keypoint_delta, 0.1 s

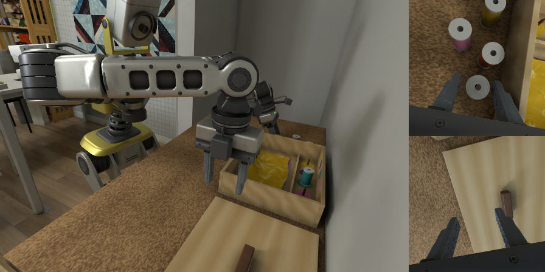R 52 274 351, 0 100 0, 89 0 -45, 55. L 321 398 814, 42 88 -21, -45 0 -89, 47. Base. Camera 1241, 2 44 90, 100 -5 0

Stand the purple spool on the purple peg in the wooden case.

R500500500 L501505500500500500500500500 B500500500
